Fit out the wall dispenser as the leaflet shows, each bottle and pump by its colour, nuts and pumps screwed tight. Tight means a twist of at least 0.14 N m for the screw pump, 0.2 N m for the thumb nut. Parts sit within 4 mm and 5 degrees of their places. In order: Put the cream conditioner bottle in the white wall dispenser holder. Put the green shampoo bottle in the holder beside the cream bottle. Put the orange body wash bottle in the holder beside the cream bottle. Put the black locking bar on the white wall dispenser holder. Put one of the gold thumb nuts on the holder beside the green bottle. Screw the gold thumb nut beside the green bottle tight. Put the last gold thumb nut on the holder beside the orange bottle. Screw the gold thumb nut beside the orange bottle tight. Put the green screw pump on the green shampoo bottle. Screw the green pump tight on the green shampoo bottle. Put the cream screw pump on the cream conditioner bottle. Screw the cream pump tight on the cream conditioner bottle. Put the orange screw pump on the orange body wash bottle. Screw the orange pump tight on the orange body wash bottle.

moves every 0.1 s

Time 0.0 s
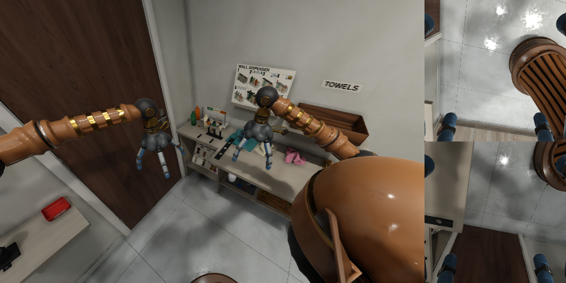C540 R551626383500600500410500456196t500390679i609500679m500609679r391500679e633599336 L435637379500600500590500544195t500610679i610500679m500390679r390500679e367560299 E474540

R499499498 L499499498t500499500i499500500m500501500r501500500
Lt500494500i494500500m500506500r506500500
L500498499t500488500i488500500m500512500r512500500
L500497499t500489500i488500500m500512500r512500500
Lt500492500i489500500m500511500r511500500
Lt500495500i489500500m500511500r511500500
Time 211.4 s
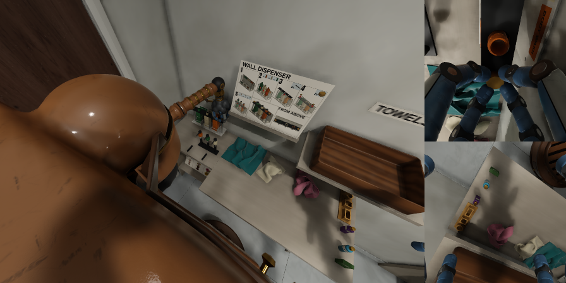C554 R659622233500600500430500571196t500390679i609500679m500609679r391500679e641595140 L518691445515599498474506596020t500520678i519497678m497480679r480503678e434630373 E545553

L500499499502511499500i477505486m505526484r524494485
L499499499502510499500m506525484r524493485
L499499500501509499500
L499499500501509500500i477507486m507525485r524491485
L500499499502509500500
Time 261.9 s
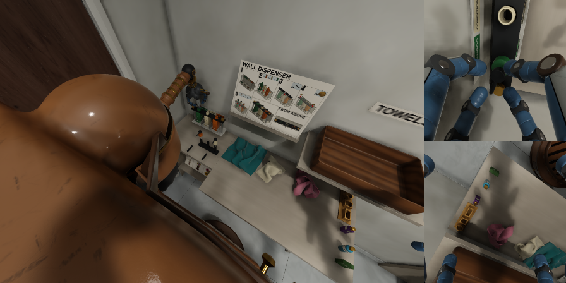C554 R659622233500600500430500571196t500390679i609500679m500609679r391500679e641595140 L472680475512598519528515405040t500530679i530500679m500470679r470500679e421629368 E545553

L499525499500500500500e504505498
L499524499
L500517499
L499508499
hold
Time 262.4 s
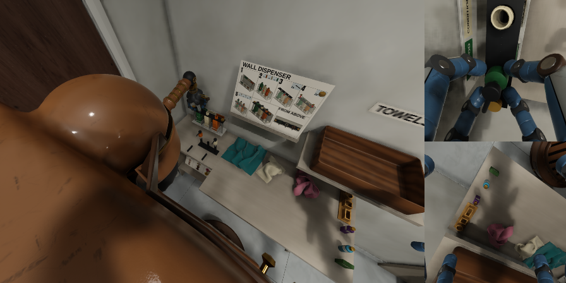C554 R659622233500600500430500571196t500390679i609500679m500609679r391500679e641596140 L472690475512598518529514405040t500530679i530500679m500470679r470500679e422632367 E545553

L500499498
hold
Lt500498500i499500500m500502500r501500500
L500499499499502501500t500494500i493500500m500505500r505500500
L500500499498504502500m500505500
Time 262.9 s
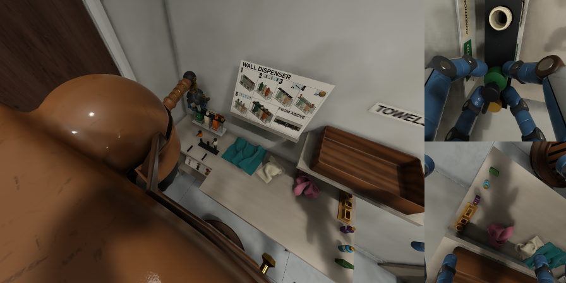C554 R659622233500600500430500571196t500390679i609500679m500609679r391500679e641596140 L472690475511598517526514405033t500526679i527500679m500473679r473500679e423631367 E545553

L500500500498504502500t500494500i495500500m500505500r505500500
L499500500498505502500t500499500i495500500m500505500r505500500
L500500500499511503500t500497498i496500498m500504498r504500498
L500500499501520504500t500493496i490500495m500510495r509500495
L499500499502532505500t500489494i486500492m501514492r514499492e495489505
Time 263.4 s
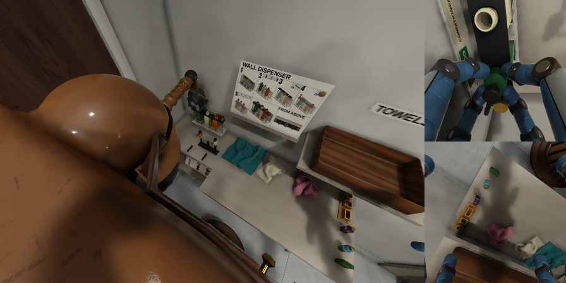C554 R659622233500600500430500571196t500390679i609500679m500609679r391500679e641596140 L473690475509599514500514401028t500524679i523500679m499476679r475501679e423628370 E545553

L499500499504542506500m501514492r515499492
L499499499504547506500i487501493
L499499499504548506500m502514493e494486506
L499499500505548507500
L499498499505549507500i488502494
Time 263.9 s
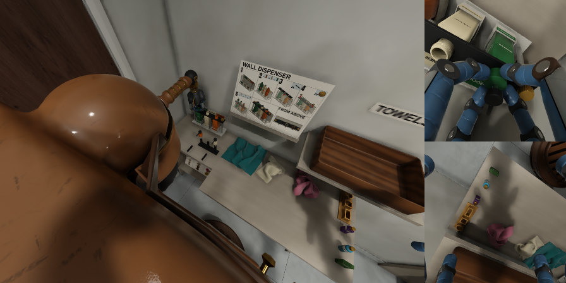C554 R659622233500600500430500571196t500390679i609500679m500609679r391500679e641595140 L473690475509599513421515440028t500523678i522499677m499476678r475501679e419621372 E545553

L499498499505549506500e495487506
L499498499505548507500
L499499499505548507500
L500499499505548507500i489502496r516498492e497488505
L500498499505548506500
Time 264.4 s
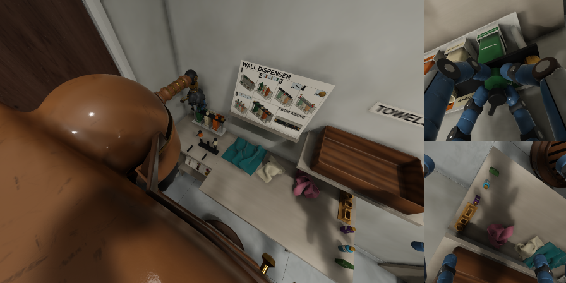C554 R659622233500600500430500571196t500390679i609500679m500609679r391500679e641596140 L472690475509599513404505529028t500524679i522500677m499476678r475501679e416615374 E545553

L500498499505549506500
L499499499506549507500e497488505
L499499500506547507500
L499499499505539505500
L500499499503530503500
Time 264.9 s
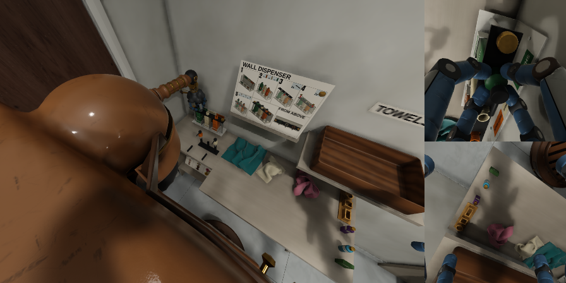C554 R659622233500600500430500571196t500390679i609500679m500609679r391500679e641596140 L472690475509599513458492590027t500524679i522501678m500477678r475500679e413609376 E545553

L500499499502517502500i490499495r516499491
hold
L500499499501501500500
hold
hold
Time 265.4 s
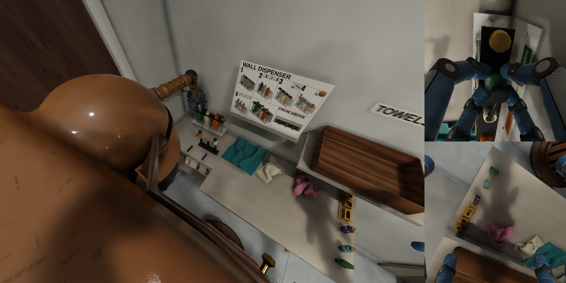C554 R659622233500600500430500571196t500390679i609500679m500609679r391500679e641596140 L472690475509599513468490594027t500524679i522501678m500477678r475500679e413608376 E545553

L499498499502499499500t500491496i491500496m501511495r514499493
L499495498504500498500t500496498i496500498m500505498r506500497
L499484498504500498500t500501500i501500500m500499500r499500500e490496496
L500473499503500498500r499500500e490489499
L499469499t500503500i502500500m500498500r497500500
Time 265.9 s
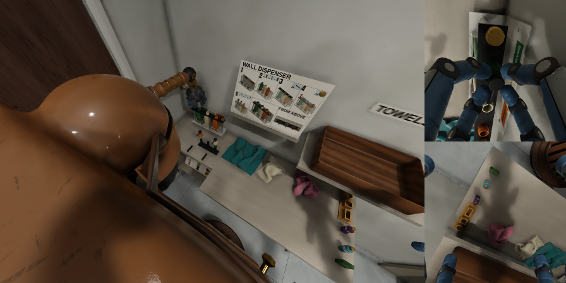C554 R659622233500600500430500571196t500390679i609500679m500609679r391500679e641595140 L472682475511598518467487593028t500524679i523501677m500476678r475500679e409606374 E545553

L500474498500499499500t500505500i505499500m500495500r495500500
L501484499499491498500i506499501m500495501r496500500
L500495499498482496500t500503500
L500499499496472494500m500498501
L499499499495464493500e505506500
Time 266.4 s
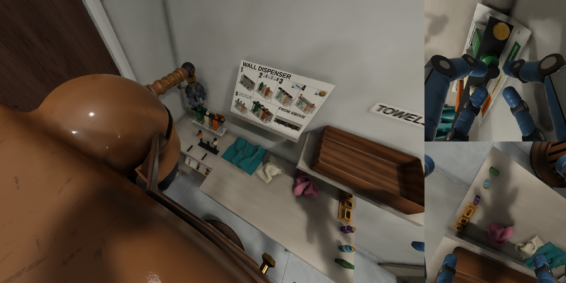C554 R659622233500600500430500571196t500390679i609500679m500609679r391500679e641595140 L472677475512598518437494577038t500530679i529500678m500471679r471500679e408606373 E545553

L499499499495460493500m500499500
L500499498495460493500
L501499498495460493500
L500499499495461493500e506508500
L500500499496468494500
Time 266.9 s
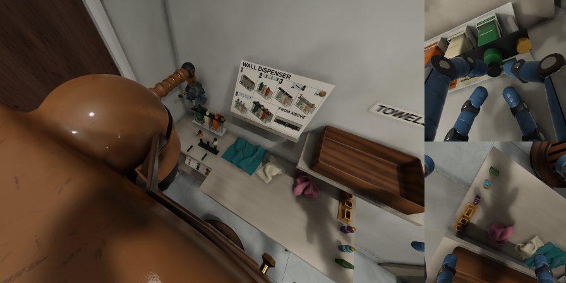C554 R659622233500600500430500571196t500390679i609500679m500609679r391500679e641595140 L472677475512598518401510513039t500530679i529500678m500471679r471500679e410611373 E545553

L499500499498478496500
L499504499499489498500
L499511499
L500520499
L500525498
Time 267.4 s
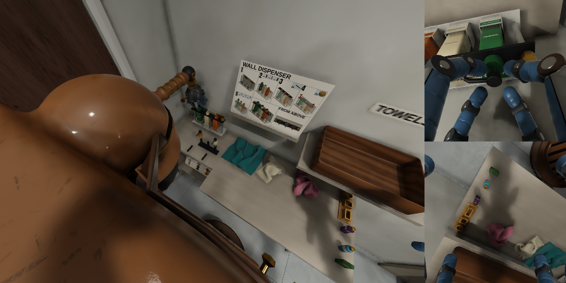C554 R659622233500600500430500571196t500390679i609500679m500609679r391500679e641595140 L472684475512598518401513498039t500530679i529500678m500471679r471500679e412616372 E545553

L500521498
L500514499
L499506499
hold
hold
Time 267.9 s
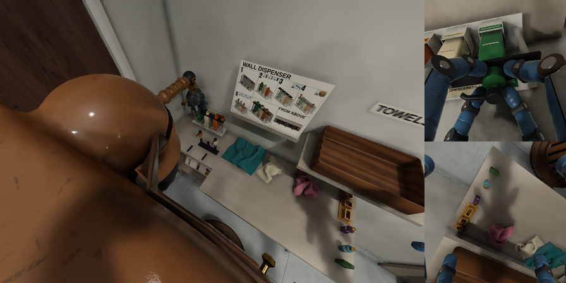C554 R659622233500600500430500571196t500390679i609500679m500609679r391500679e641595140 L472690475512598518401513498039t500530679i529500678m500471679r471500679e413619370 E545553

hold
L500500499499500501500t500498500i498500500m500502500r502500500
L501500499498501502500t500496500i496500500m500505500r505500500
L501499500498503503500t500496500e508490510
L500499500498504503500t500496500i496500500m500505500r505500500
L499499499499510503500t500496500i496500500m500505500r505500500
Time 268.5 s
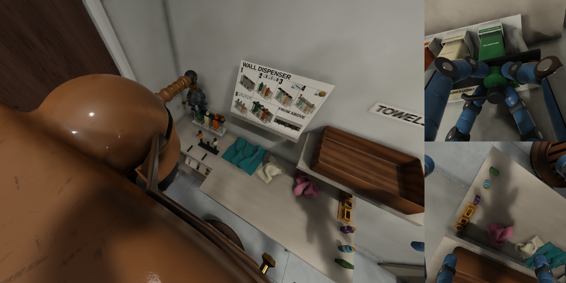C554 R659622233500600500430500571196t500390679i609500679m500609679r391500679e641596140 L472690475509599515400509502031t500525679i525500679m500475679r475500679e416616373 E545553

L499500498501519503500t500498500i499500500m500501500r501500500
L500499498503529504500t500496498i493500497m500508496r507500496
L500500499503537505500t500491494i486500492m500515491r515499491
L499500499504541506500t500486492i480500489m501521488r521499488e498489505
L499499499504542506500i481500490m501519490
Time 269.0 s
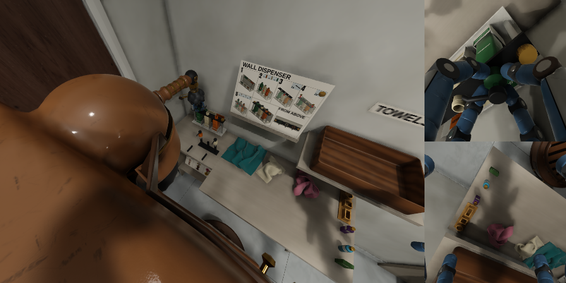C554 R659622233500600500430500571196t500390679i609500679m500609679r391500679e641596140 L473690475509599514417499556027t500524678i523500678m500477678r477501678e415612375 E545553

L499498499504542506500t500487493i482500490
L499498499504540505500r519498490
L499498499503532504500e499491503
L499498499503525504500
L500498499503522504500
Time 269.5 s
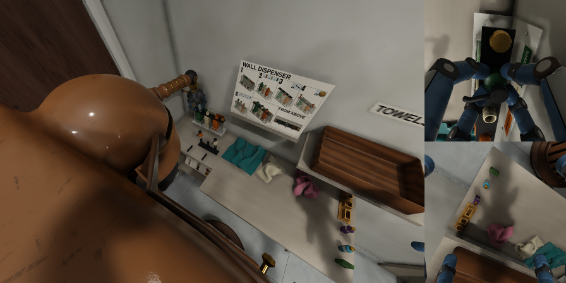C554 R659622233500600500430500571196t500390679i609500679m500609679r391500679e641596140 L472690475509599513471490595027t500524678i523499678m499477678r477502678e413608376 E545553

L500498499502521503500
L499498499502520503500i482503490m503517491r519495490
L499498499503519503500
L499498499502517502500i482505490m505517491r519494490
L499498499502514502500e500493503
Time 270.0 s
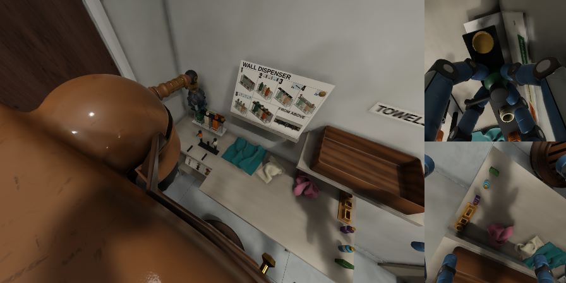C554 R659622233500600500430500571196t500390679i609500679m500609679r391500679e641596140 L472690475509599513508486599026t500524678i523498678m497478677r477504678e413606376 E545553

Li482507490m507517492r519492490
hold
L500499499500501500500
Li481507490m507516492r518491490
hold
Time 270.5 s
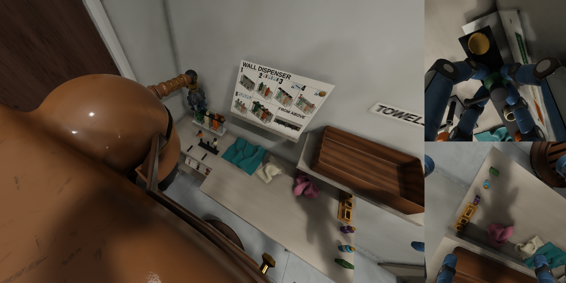C554 R659622233500600500430500571196t500390679i609500679m500609679r391500679e641596140 L472690475509599513514486598026t500524678i524498678m498478677r477503678e413605377 E545553

L499499499501500500500i481508489m508516492r518490490
L499499499500494500500
L499499499500488499500
L499499499500487499500
L499499499500489499500
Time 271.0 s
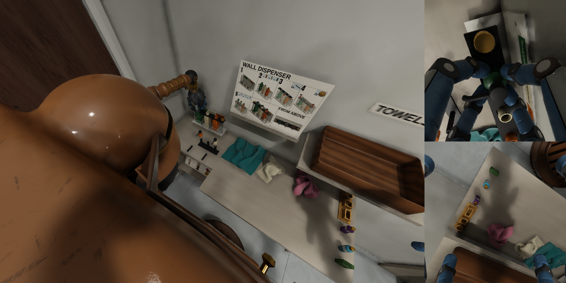C554 R659622233500600500430500571196t500390679i609500679m500609679r391500679e641596140 L472690475509599514499487599027t500524678i524501678m501478677r478500677e412606376 E545553

L499499499500492499500
L499499499500494499500m503516492r516494491
hold
L499499499500499500500t500486493i479504488m501516492r515496492
hold
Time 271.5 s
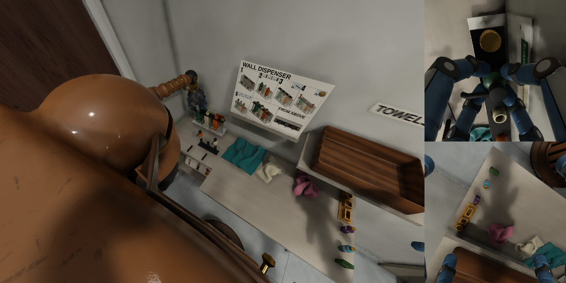C554 R659622233500600500430500571196t500390679i609500679m500609679r391500679e641596140 L472690475509599513488488599026t500524678i525502679m503478677r479499677e413607376 E545553

hold
Lt500493496i489502494m500508496r508498496
Lt500501500i499500500m500501500r501500500
Li501500500m500499500r499500500
Lt500501500i501500500m500499500r498499500
L500499499t500501499i501500499m500498499r498499499
Lt500502500i502501500m500497500r497499500
Lt500503500i502501500
Lt500501500i502500500r498500500
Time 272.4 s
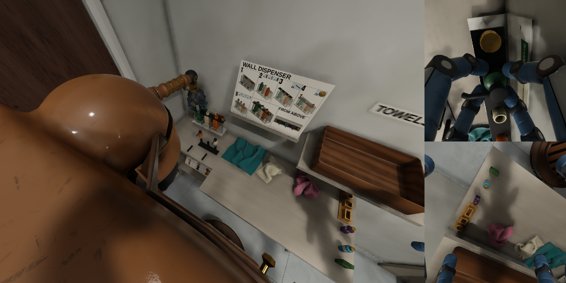C554 R659622233500600500430500571196t500390679i609500679m500609679r391500679e641596140 L472690475509599514488488599034t500528678i529502679m503474678r475499677e413607376 E545553

hold
L500499499
L500500499
hold
hold
hold
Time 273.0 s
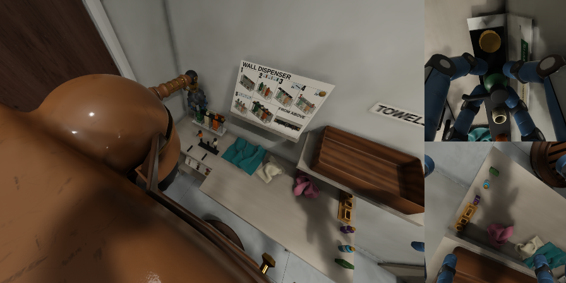C554 R659622233500600500430500571196t500390679i609500679m500609679r391500679e641595140 L473691475509599514488487599035t500528678i530502679m503473678r474499677e413607376 E545553

L499495499t500503500i502499500m499496500r496500501
L499490498m498496501r496501501
L500483498i502498500m498496501r496501501
L501478496
L503474490m499499500
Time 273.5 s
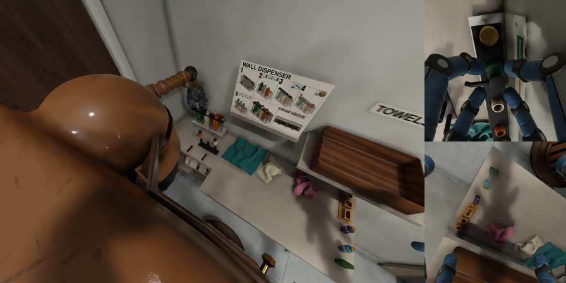C554 R659622233500600500430500571196t500390679i609500679m500609679r391500679e641595140 L473683474509599514488487598042t500531678i532500679m501469679r469500678e411604376 E545553

L505473484499500500500m499499500e491486500
L509474476498500501500e491488499
L512477467497499501500r499500500e491493497
L517483459497498501500e491497495
L519488455497498502500
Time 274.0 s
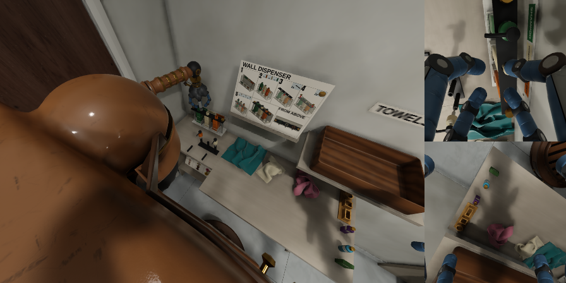C554 R659622233500600500430500571196t500390679i609500679m500609679r391500679e641596140 L479671457506599512486489598043t500531678i532500679m500468679r469500678e404600373 E545553

L521494451496498502500
L522498450495498501500
L523502450495498502500e501505499
L523505450495498502500
L522507450495498502500
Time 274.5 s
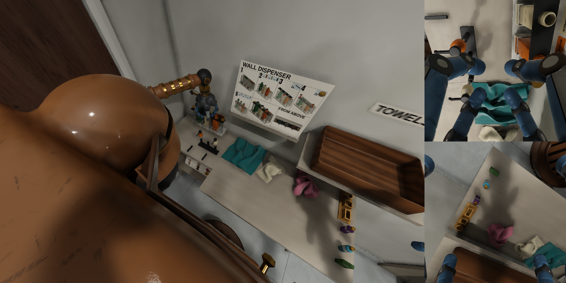C554 R659622233500600500430500571196t500390679i609500679m500609679r391500679e641595140 L492672430503600505483495598043t500531678i532500679m500468679r468500678e401603371 E545553

L522507451495498502500
L521508452496498501500
L519508454497499501500e507511500
L516507461498499501500e507508501
L513505469e506507501
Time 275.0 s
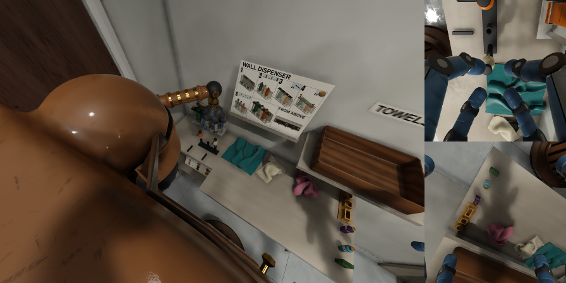C554 R659622233500600500430500571196t500390679i609500679m500609679r391500679e641596140 L502676407500600502479498598043t500531678i532500679m500468679r468500678e404609370 E545553

L509504478498500500500
L506503486
L503501493
hold
hold
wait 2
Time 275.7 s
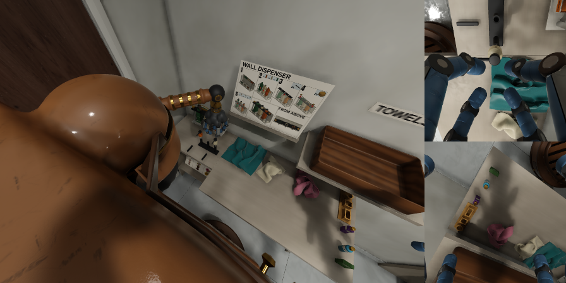C554 R659622233500600500430500571196t500390679i609500679m500609679r391500679e641595140 L504677402500600500480500598043t500531678i532500679m500468679r468500678e405611370 E545553

hold
hold
L498500500
hold
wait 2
L500504499
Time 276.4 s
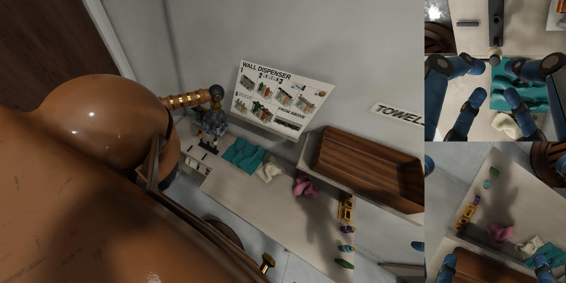C554 R659622233500600500430500571196t500390679i609500679m500609679r391500679e641596140 L504677402500600500480500598043t500531678i532500679m500468679r468500678e405611369 E545553

L500509499
L500515498501500500500
L500519498
L500523498
L499525499
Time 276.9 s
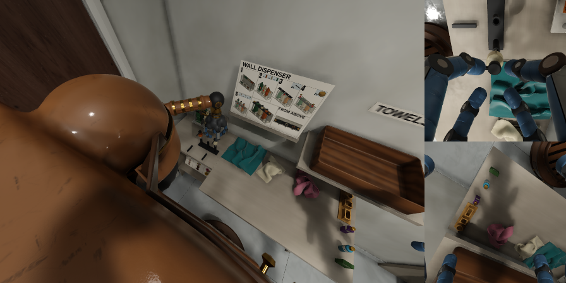C554 R659622233500600500430500571196t500390679i609500679m500609679r391500679e641596140 L504688402500600501480499598043t500531678i532500679m500468679r468500678e406615368 E545553

L499526499501500499500
L500524499
L499521499
L499518500
L499514499
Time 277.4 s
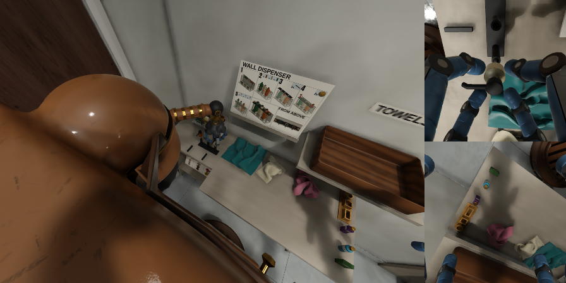C554 R659622233500600500430500571196t500390679i609500679m500609679r391500679e641595140 L504700402501600501480499598043t500531678i532500679m500468679r468500678e406621365 E545553

L499511500
L499507500
L499504499
hold
L499500499
hold
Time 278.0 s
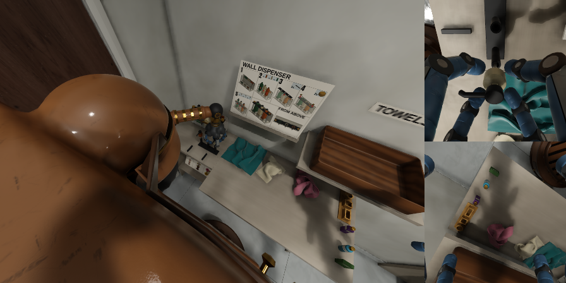C554 R659622233500600500430500571196t500390679i609500679m500609679r391500679e641596140 L504703402501600501480499598043t500531678i532500679m500468679r468500678e407623364 E545553

hold
Le502493506
Le501484511
L500499500e501479514
L500500499500501500500e502479514
Le502485510
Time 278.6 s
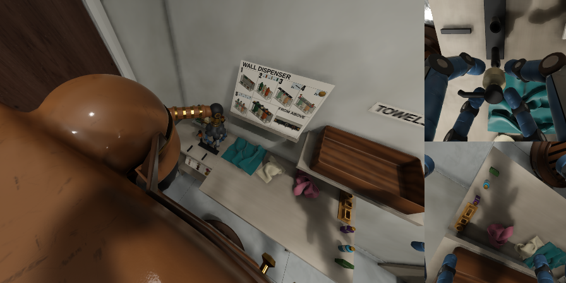C554 R659622233500600500430500571196t500390679i609500679m500609679r391500679e641596140 L505703402500600502480499598043t500531678i532500679m500468679r468500678e406615369 E545553

L499499499500500500500
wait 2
L499499500
hold
Li498500500m500501500r501500500
Lt500494500i493500500m500507500r506500500
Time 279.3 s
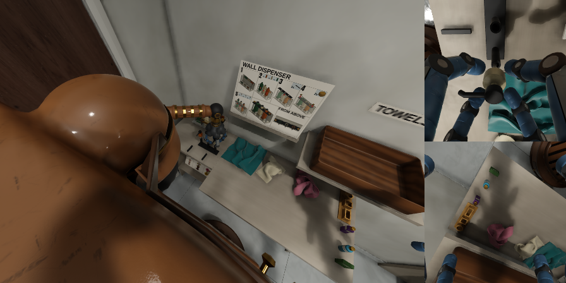C554 R659622233500600500430500571196t500390679i609500679m500609679r391500679e641596140 L504703402500600501480499598043t500531678i532500679m500468679r468500678e406613369 E545553

Lt500489500i489500500m500511500r511500500
Lt500499500i497500499m500502499r502500499
Lt500495498i490500496m500509496r509500496
Lt500491495i484500492m500515492r514500493
Lt500487493i480500489m500520490r519500490
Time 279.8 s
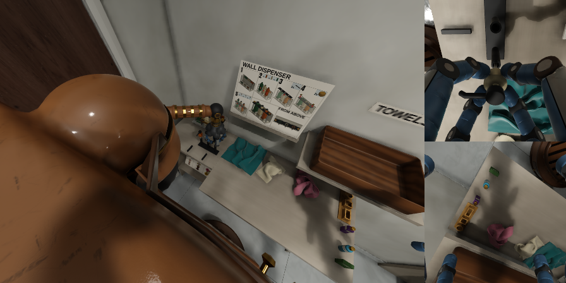C554 R659622233500600500430500571196t500390679i609500679m500609679r391500679e641596140 L504703402500600501480499598027t500524678i523500678m500477677r476500677e406613370 E545553

L499497499
L499494499t500489494m500517491
L499487499i482500491
L499479499
L499471499
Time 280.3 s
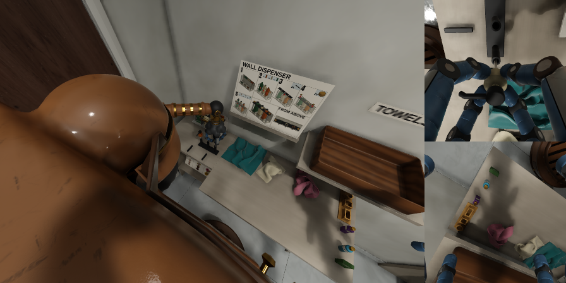C554 R659622233500600500430500571196t500390679i609500679m500609679r391500679e641596140 L504698402500600502480498598026t500523677i522500678m500477677r477500677e405611370 E545553

L499464499500499500500t500492497i487499493m500513494r513499494
L499462501500497500500t500493497m500512494
L499464502499494500500t500491496i485499492m500514493r515499493
L498469505499491500500t500489494i483500491m501517491r517500491
L497475506500488500500i482500490r518500490
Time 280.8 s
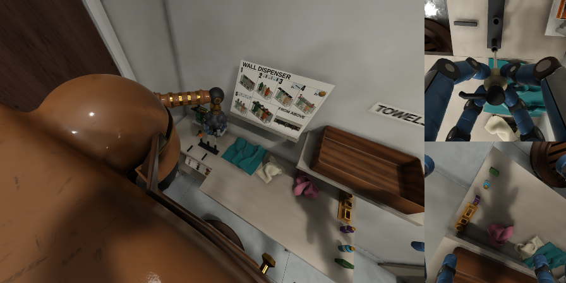C554 R659622233500600500430500571196t500390679i609500679m500609679r391500679e641596140 L504678403500600502472499596026t500523678i523500678m500477677r477500677e403603372 E545553

L496483508500485500500
L496488510500483500500
L496491511499482500500e503499503
L496492510499482500500e504499503
L497491511500482500500e503500502
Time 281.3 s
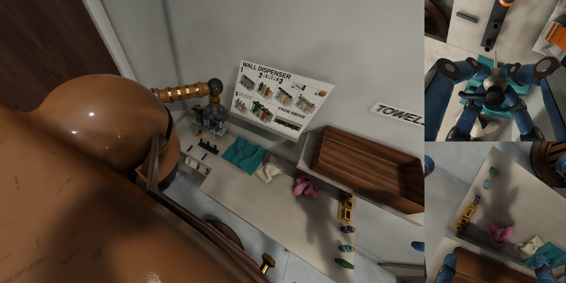C554 R659622233500600500430500571196t500390679i609500679m500609679r391500679e641595140 L502672409500600501442499582026t500523677i523500678m500477677r477500677e404602373 E545553

L497491511501482500500e503500502
L496492510500481500500
L496492510500481499500
L496492510500482499500
L496492510500482500500
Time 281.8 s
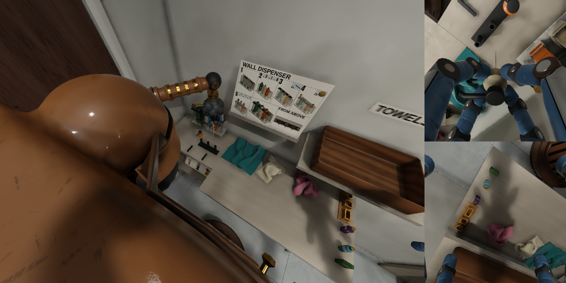C554 R659622233500600500430500571196t500390679i609500679m500609679r391500679e641596140 L501667415501600501417500556026t500523677i523500678m500477677r477500677e404603373 E545553

L497493510500482500500
L498493510501482500500
L497494509501481500500
L497494508500481500500e504500503
L497494509500482500500e505499504
